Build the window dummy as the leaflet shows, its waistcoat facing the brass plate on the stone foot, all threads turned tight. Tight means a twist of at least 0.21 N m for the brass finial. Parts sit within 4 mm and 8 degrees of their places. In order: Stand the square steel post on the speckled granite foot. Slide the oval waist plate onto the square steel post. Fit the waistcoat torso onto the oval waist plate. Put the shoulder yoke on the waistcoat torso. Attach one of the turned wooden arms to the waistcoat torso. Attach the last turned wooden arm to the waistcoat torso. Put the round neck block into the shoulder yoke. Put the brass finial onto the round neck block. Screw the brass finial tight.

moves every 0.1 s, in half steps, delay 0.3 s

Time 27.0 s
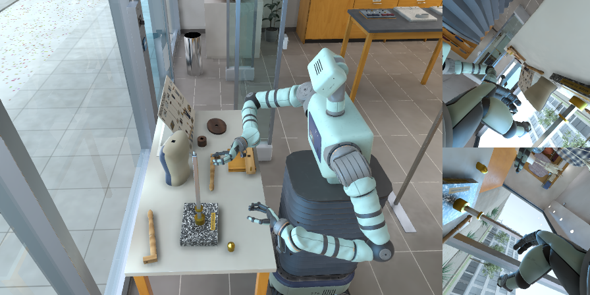C540 R495729510403520485508469405054t513506604i518572605m504573605e548721614 L534749447401499516484498401032t512483604i518438605m503438605e648749417

R500540598481510485500 L560476433500482500500e550482543
R498536599483510483500 L550480440501480499500e537490548
R498534599483512483500 L538484456501484501500e523496539
R497534598483516480500 L525490471501488501500
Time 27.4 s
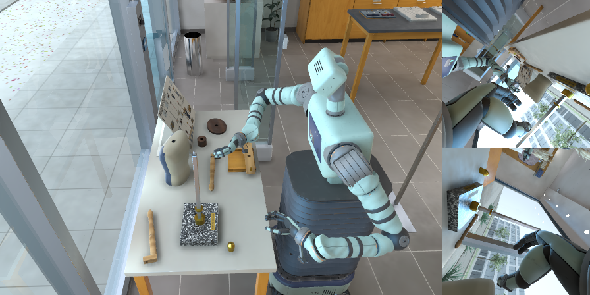C540 R496738528405528486501458409054t513506604i518572605m504573605e560724625 L547744434400500509491498400032t512483604i518438605m503438605e658746424

R495532596484518479500 L511494486
R494530598484518479500 L503498494500498500500
R494526598486518478500e551480525
R494524598487520476500e538470524
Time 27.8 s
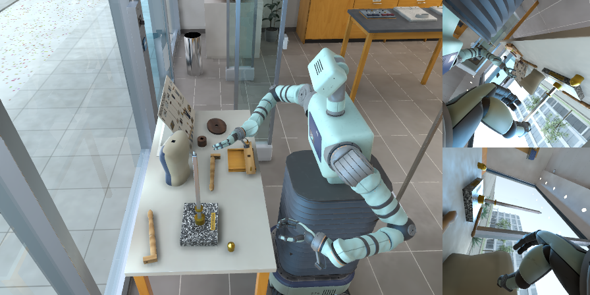C540 R495747550409539489487447416054t513506604i518572605m504573605e577724635 L555741424400500498502498400032t512483604i518438605m503438605e665744431

R494522595487520473500e530466521
R491522592487520473500e521464518
R491518589490520473500 L503496500
R491518586491520472500
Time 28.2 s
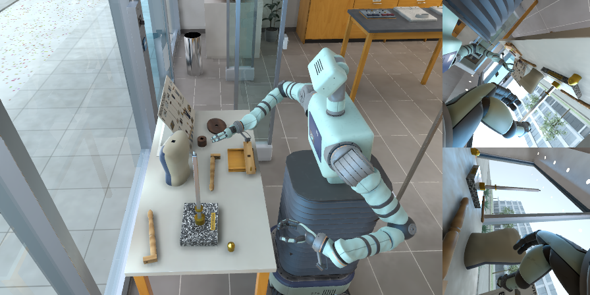C540 R494754572416554496466442426054t513506604i518572605m504573605e589720640 L555741423400500497503498400032t512483604i518438605m503438605e665744431

R490516582490520470500
R488516581491520469500
R488514578494518469500
R488512575494516469500
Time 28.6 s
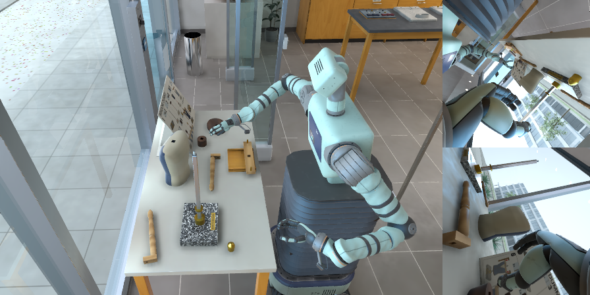C540 R492760592429571501444445438054t513506604i518572605m504573605e592712644 L556741423400500497503498400032t512483604i518438605m503438605e665744432

R488512572494516469500
R487512571494516469500
R488512569493516468500
R488510569494514466500 L501498499
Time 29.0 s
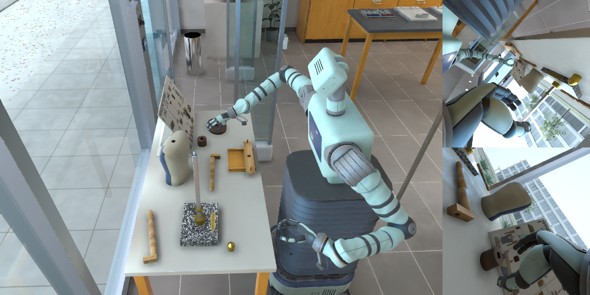C540 R490764610448586504425457450054t513506604i518572605m504573605e588700645 L555741423400500497503498400032t512483604i518438605m503438605e665744432

R488510569494514466500
R488510567494514466500
R489508560495512468500
R491506552497510472500
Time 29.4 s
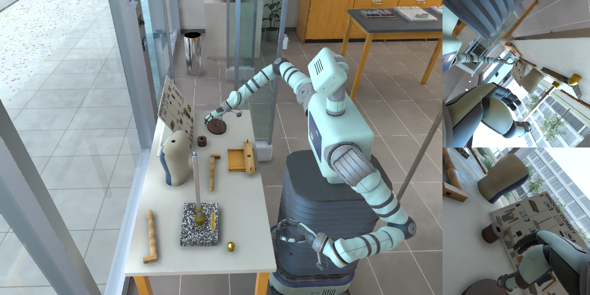C540 R488768625471596503412475461054t513506604i518572605m504573605e578688643 L555741423400500497503498400032t512483604i518438605m503438605e665744432

R493506535500506480500e469508483
R496502521500504489500e483512492
R500500511500502494500e487504493
Re493500496
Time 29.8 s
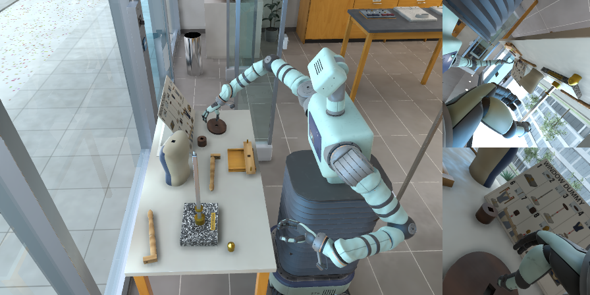C540 R486771638494600500405494470054t513506604i518572605m504573605e565683637 L555741423400500497503498400032t512483604i518438605m503438605e665744432

hold
hold
hold
hold
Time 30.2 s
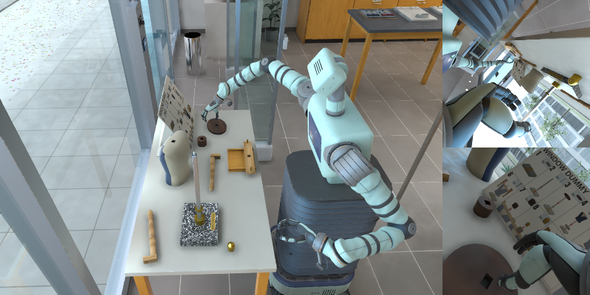C540 R485772642500600499404500472054t513506604i518572605m504573605e563684635 L555741423400500497503498400032t512483604i518438605m503438605e665744432

R501496496 L503500497
L501500496
hold
hold
R501498499
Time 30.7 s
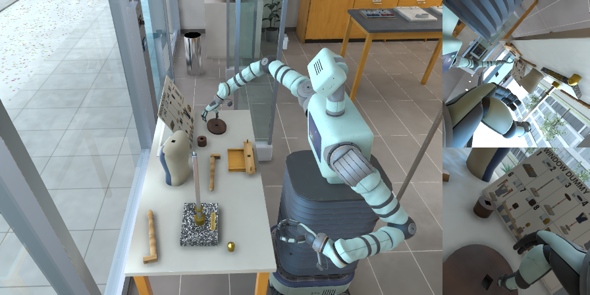C540 R485772641500600500404500472054t513506604i518572605m504573605e563684635 L556741423400500497503498400032t512483604i518438605m503438605e665744432

hold
R503500497
R501504496
R501512496501502499500
R503524497
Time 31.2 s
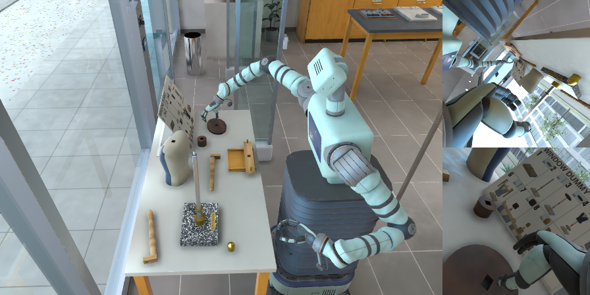C540 R485772641500600500404500472054t513506604i518572605m504573605e563684635 L555741423400500497503498400032t512483604i518438605m503438605e665744431

R503530497
R503532497
R503530497
R501524499
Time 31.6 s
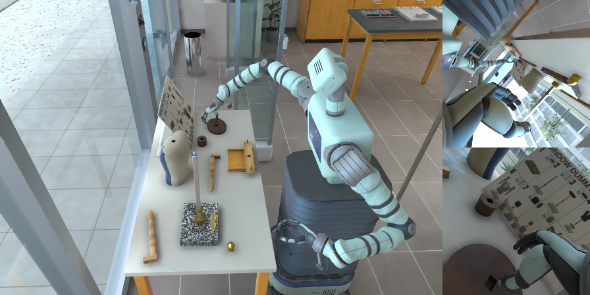C540 R485776641501600500404501472054t513506604i518572605m504573605e562686635 L555741423400500497503498400032t512483604i518438605m503438605e665744431

R501514499
R501506499
R501500499
hold
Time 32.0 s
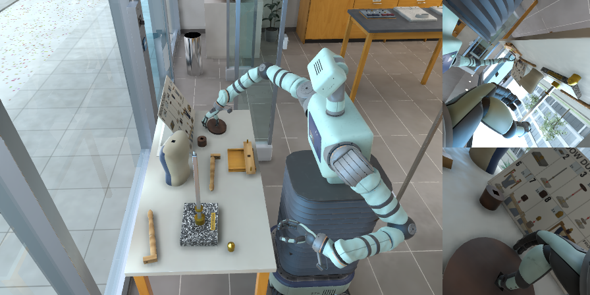C540 R485783640501600500404501472054t513506604i518572605m504573605e560693634 L555741423400500497503498400032t512483604i518438605m503438605e665744431

hold
Rt500504500i500496500m500497500
Rt500506500i500494500m500495500
hold
Rt499500500i500495500m500495500
Ri499500500m500495500
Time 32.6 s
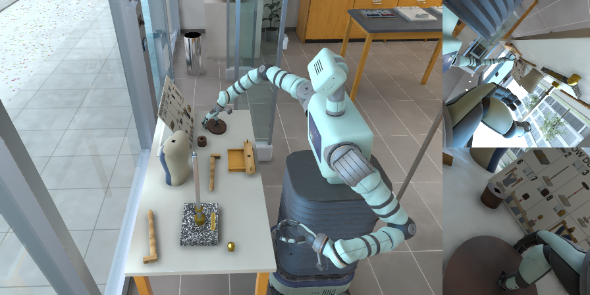C540 R485784640500600500404500473053t513507604i518572605m504572605e560693634 L555741423400500497503498400032t512483604i518438605m503438605e665744431

hold
Rt500501500i500499500m500501500
Rt501508500i500495500m500499500
Rt501515499i500491500m500498500
Rt501518498i500489499m500495500
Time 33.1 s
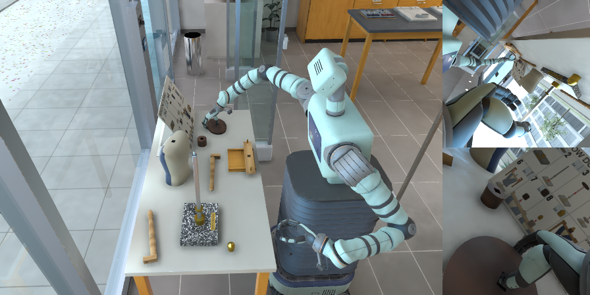C540 R485784640500600500404500472047t513508604i518568605m504567605e560693634 L555741423400500497503498400032t512483604i518438605m503438605e665744431

Rm500495499
Rt501516497i500487498m500493499
Rt501516497
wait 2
R503490500 L500496506499504501500
R503480497 L496494513499510501500
R501464490499498501500 L490490524499516504500t501495500i499503500m500501500
R503448480496494501500 L483488534497524506500t500499500i500501500
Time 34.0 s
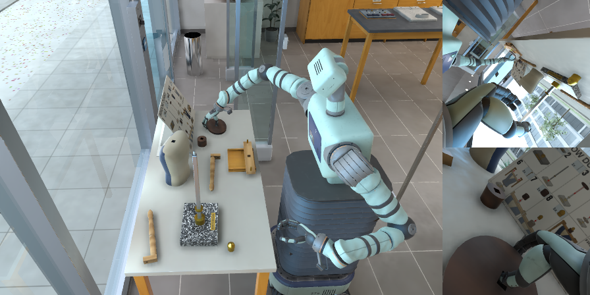C540 R485784640500600500404500473043t513511604i518566605m504567605e560693634 L555741423400500497503498400032t512483604i518438605m503438605e665744431

R504436462490490502500 L479484544496532507500t500496500i500502500
R505430443487486502500 L476482547494534509500t500501500i500499500
R506430433486484503500 L475482548493534510500
R506430425483480503500 L476480550493536510500
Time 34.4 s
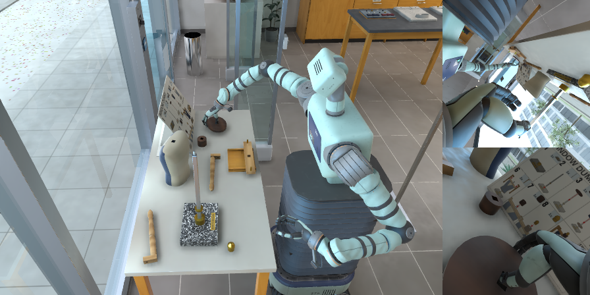C540 R485777638500600499404499471043t513511604i518566605m504566605e562688635 L553739429400498509491496400029t513481604i518440605m503439605e661745427

R506430422484478502500 L478478548490536510500
R508430421486478500500 L476476547487534510500
R506430419487480499500 L475476546487534510500
R506430419489480500500 L476476544486532511500
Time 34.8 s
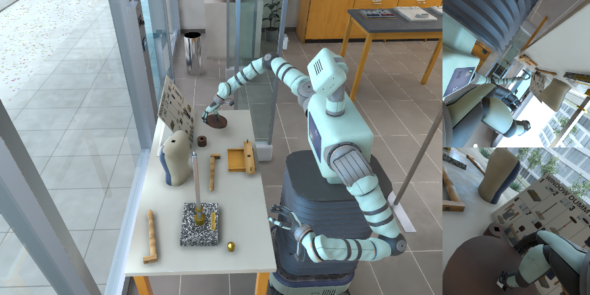C540 R486763624498599488409493460043t513511604i518566605m504566605e566679637 L547736441407492535466490406029t513481604i518439605m503439605e650748416

R506428419492478500500 L476474544483530511500
R506430419494478500500 L476470544483530511500
R508430418494478500500 L476468544482530513500
R508430418497478500500 L475468543480528514500
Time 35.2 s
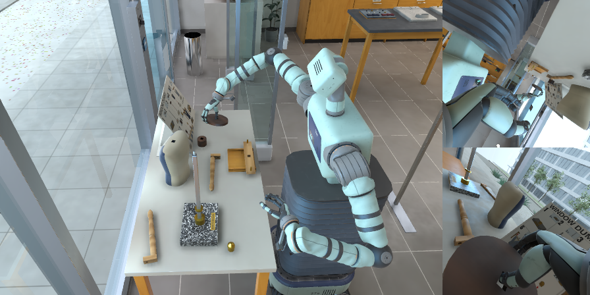C540 R487749607500598479416489447043t513511604i518566605m504566605e568672636 L542731452419489558445478420030t513482604i518439605m503439605e634748405

R506430419500480500500 L476468544478524514500
R506430419500480500500 L476466544476522516500
R506430419503482500500 L478462545476522519500
R509430419504482501500 L476462547475518520500
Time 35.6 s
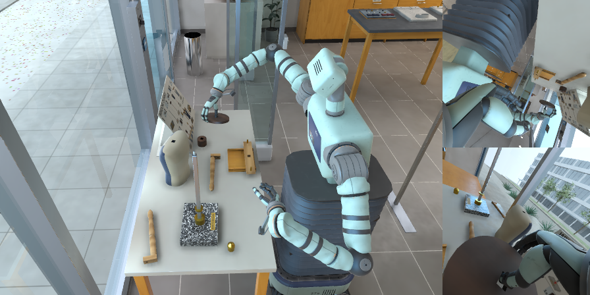C540 R488734589504597477426487434043t513511604i518566605m504566605e567666634 L537725462436492576432462438030t513482604i518439605m503439605e613745397

R509430419506482503500e476460465 L476462547475514520500
R506430419509484503500 L478460548475512523500
R508430418510486504500 L476460550475510526500
R508430418510486504500 L476460550475508526500
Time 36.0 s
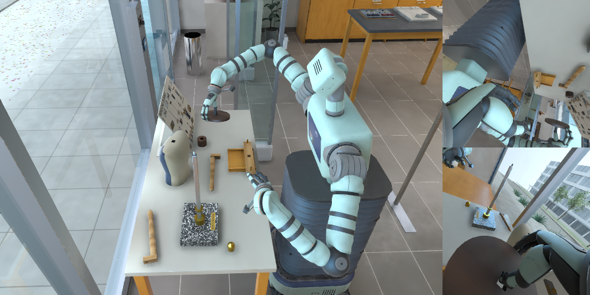C540 R489719571506598480436488424043t513511604i518566605m504566605e563660629 L531718473449500586430442458030t513482604i518439605m503439605e592737394

R509430419511488506500 L477460553478504526500
R509432419513488507500 L477460555481502528500
R509438428513490507500 L478462557482500530500
R508444438511494506500 L477462558483498531500
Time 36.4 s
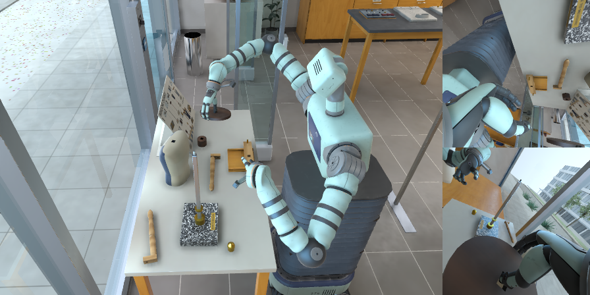C540 R490705554506599488446493416043t513511604i518566605m504566605e558650620 L526710484456508589439424477030t513482604i518439605m503439605e572727396

R508460455507496504500 L477462561485496533500
R505474472504496504500 L477464564486496534500
R503486489 L477466567490494535500
L477466564492494534500
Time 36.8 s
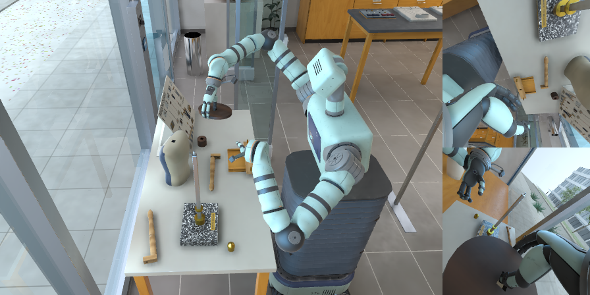C540 R491691536501600499452500412043t513511604i518566605m504566605e555639606 L519701498453511588461408491030t513482604i518439605m503439605e552714407

L478470560493496533500
L482474553495496528500
L489482537497496520500
L495488520499498513500
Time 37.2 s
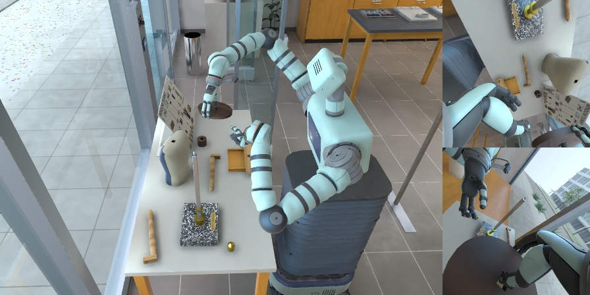C540 R491689534500600500453500411043t513511604i518566605m504566605e554638605 L514695510448506585483402497030t513482604i518439605m503439605e544709416

L499492510
L501494504500500503500
hold
hold
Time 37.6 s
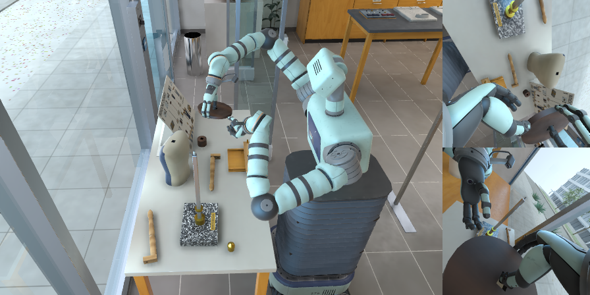C540 R491689534500600500453500411043t513511604i518566605m504566605e554638605 L510691519446501584499400500030t513482604i518439605m503439605e539707424

hold
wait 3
L500498503500498500500
L494498509
R504496501 L486496520501498499500e492508526
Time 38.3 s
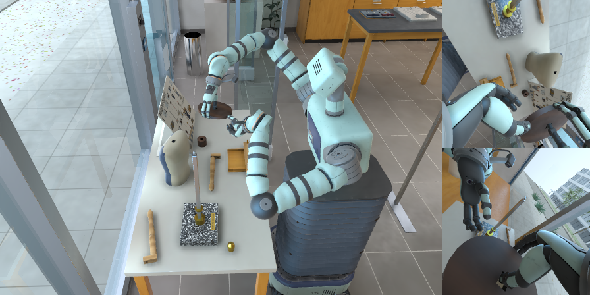C540 R491689534500600500453500412043t513511604i518566605m504566605e554638605 L510691520446500584500400500030t513482604i518439605m503439605e539707425

L481496531e488506538
L475496543e486502545
L469496548500498500500
L474498544
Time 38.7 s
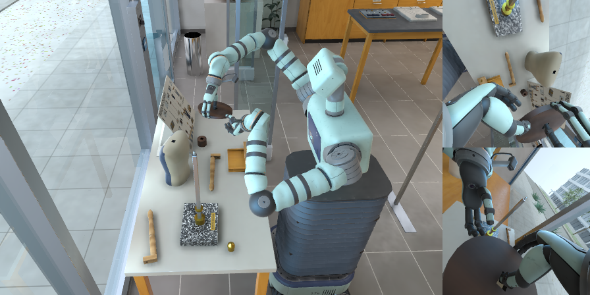C540 R491689534500600500453500412043t513511604i518566605m504566605e554638605 L507691523445500583499400500030t513482604i518439605m503439605e538707428

L479498536
L486496523
L494496511
hold
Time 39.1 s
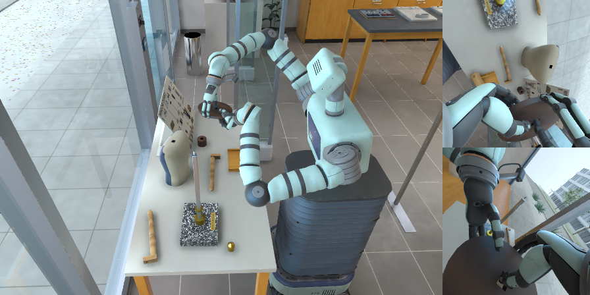C540 R491689535500600500453500412043t513511604i518566605m504566605e554638605 L501691533444501583499400500030t513482604i518439605m503439605e535706438

L501496499
Lt500498500i500503500m500502500
Lt500495500i500505500m500504500
hold
Lt500496500i500505500m500504500
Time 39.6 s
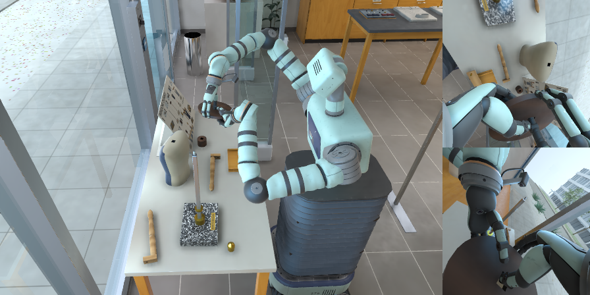C540 R491689535500600500453500411043t513511604i518566605m504566605e554638605 L499691535444500583499400500030t513482604i518439605m503439605e534706441

Lt500496500i500505500m500504500
Lt500496500i500505500m500504500
Li500505500m500504500
Lt500496500i500505500m500504500
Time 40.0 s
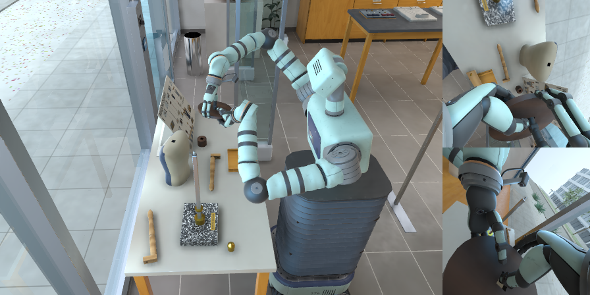C540 R491689535500600500453500412043t513511604i518566605m504566605e554638605 L499691535444500583499400500020t513477604i518445605m503444605e534706441

Lt500496500i500505500m500504500
Lt500496500i500506500m500504500
Lt500501500i500500499m500504501
Lt500498499i500503499m501500500
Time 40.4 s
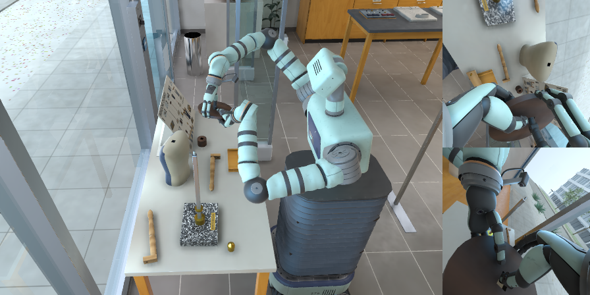C540 R491689535500600500453500412043t513511604i518566605m504566605e554638605 L499691535444500583499400500011t513473604i518450606m503448605e534706441

R503498497 Lt500492498i500506498m500501499
Lt501485495i499510497m500502498
Lt501482494i499513496m500505498
Li499513495m500505498
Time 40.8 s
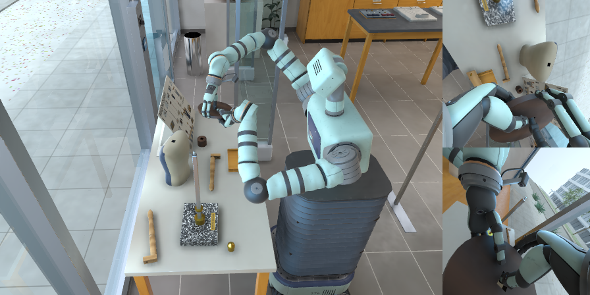C540 R491689535500600500453500411043t513511604i518566605m504566605e554638605 L499691535444500583499400500010t513473605i518451606m504451606e534706441

hold
hold
hold
hold
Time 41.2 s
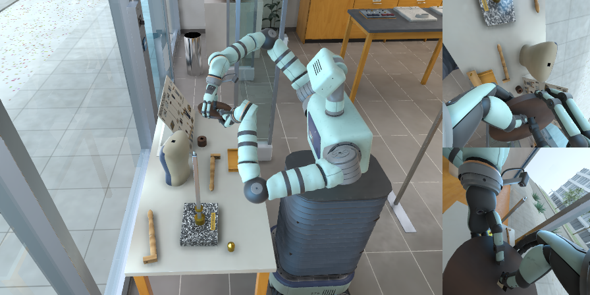C540 R491689534500600500453500411043t513510604i518566605m504566605e554638605 L499691535444500583499400500007t513471604i518452606m503451605e534706441

L504496499
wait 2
Rt501513499i499492499m500495499 L503494500
Rt500505500i500497500m500498500
Rt500499500i500501500m500501500
Rt500499500m500502500
Rt500499500i500502500m500502500
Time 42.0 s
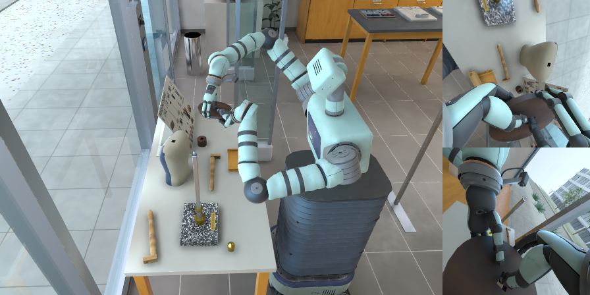C540 R491689534500600500453500411043t513510604i518566605m504566605e554638605 L499690535444501583499400500007t513471604i519451606m503451605e534706441

Rt500498500i500503500m500503500
Rt500497500i500504500m500504500
Rt500497500
Rm500503500
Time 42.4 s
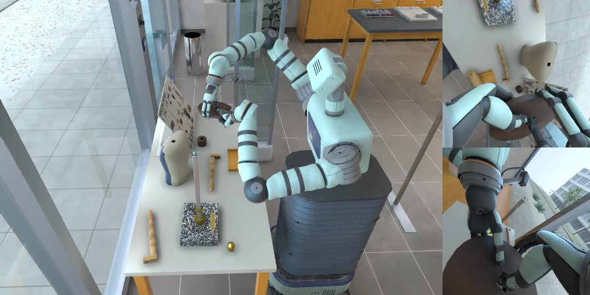C540 R491689534500600500453500411047t513508604i518567605m504568605e554638605 L499690535444501583499400500007t513471604i519452606m503451605e534705441

Rt500501500i500502500 Lt503484494m500506497
Rt500501500
R504490499
R504482499
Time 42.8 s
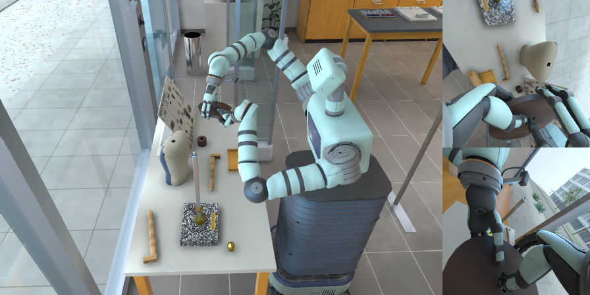C540 R491689534500600500453500412053t513505604i518571605m504571605e554638605 L499690535444500583499400500007t512471604i519452606m503450605e534705441

R503474500
R501470499i499500500
R503472497
R504478499
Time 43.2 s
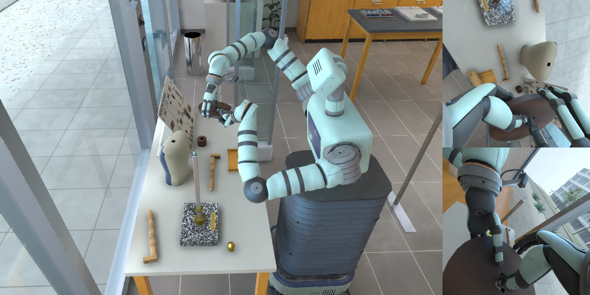C540 R491687534500600500453500412054t513506604i518572605m504572605e555638605 L499690535444501583499400500007t513471604i519452606m503451605e534705441

hold
hold
hold
R501488499 L510498496500498497500
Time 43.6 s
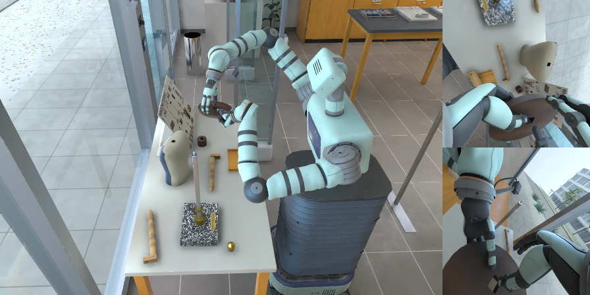C540 R491682534500600500453500411054t513506604i517572605m504572605e556637604 L499690535444500583499400500007t513471604i519452606m503451605e534705441

R501480499 L520498491501496493500
R504474501497498500500 L532498484504492487500
R506476508492496500500 L542496477505488480500
R507486518483492500500 L549490470507484479500e501482479
